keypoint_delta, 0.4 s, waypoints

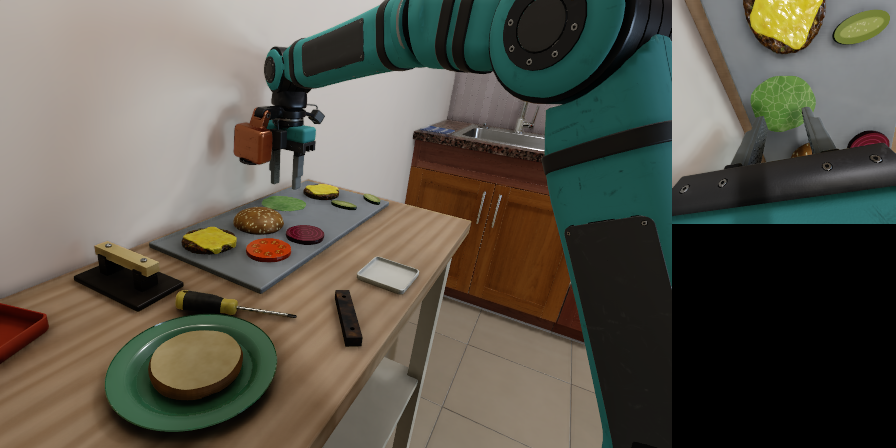R -86 267 848, 0 100 0, 87 0 -49, 45. Camera 331, 3 39 92, 100 -9 0

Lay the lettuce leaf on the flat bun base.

R498542500500500500500500501
